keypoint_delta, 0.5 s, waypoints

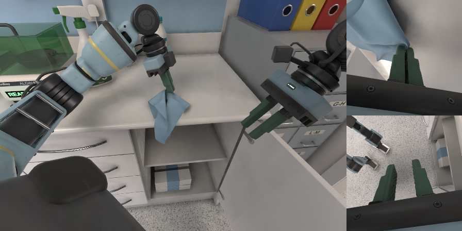R 174 252 247, -57 82 -9, -14 1 99, 26. L -10 285 465, 32 94 -10, 34 -2 94, 2. Head 39 41. Camera 1205, 0 66 75, 100 0 0

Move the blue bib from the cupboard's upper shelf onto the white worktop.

R500500500 L529517579495502496497502505 E499500
